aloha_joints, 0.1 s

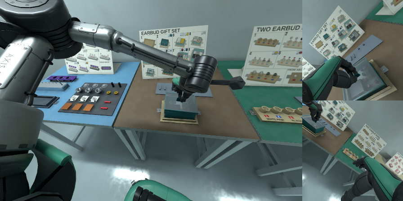R joints 92 135 -56 132 120 -68 -10, 302 -422 235, 0 0 -100, 98 21 0, 96, tips 15 -12 123, 21 106 124, 4 106 125, -13 107 122, -28 104 102. L joints 127 25 -113 116 67 -84 105, 499 42 97, 2 11 -99, -97 -23 -5, 0, tips 15 -40 124, 24 -54 125, 6 -54 125, -10 -43 55, -22 -42 51. Torso joints 176. Base. Camera 173 32 420, 62 30 -73, 36 -93 -8
[2.210, 0.428, -1.970, 2.016, 1.166, -1.460, 1.824, 0.00, 0.015, -0.040, 0.124, 0.024, -0.054, 0.125, 0.006, -0.054, 0.125, -0.010, -0.043, 0.055, -0.022, -0.042, 0.051, 1.612, 2.352, -0.979, 2.306, 2.096, -1.189, -0.178, 1.00, 0.015, -0.012, 0.123, 0.021, 0.106, 0.124, 0.004, 0.106, 0.125, -0.013, 0.107, 0.122, -0.028, 0.104, 0.102, 0.176, 0.000, 0.000, 0.000]

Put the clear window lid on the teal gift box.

[2.205, 0.439, -1.970, 2.017, 1.164, -1.449, 1.822, 0.01, 0.017, -0.054, 0.119, 0.023, -0.047, 0.123, 0.006, -0.048, 0.122, -0.010, -0.044, 0.055, -0.022, -0.042, 0.051, 1.611, 2.352, -0.978, 2.306, 2.096, -1.189, -0.177, 1.00, 0.015, -0.012, 0.123, 0.021, 0.106, 0.124, 0.004, 0.106, 0.125, -0.013, 0.107, 0.122, -0.028, 0.104, 0.102, 0.176, 0.000, 0.000, 0.000]
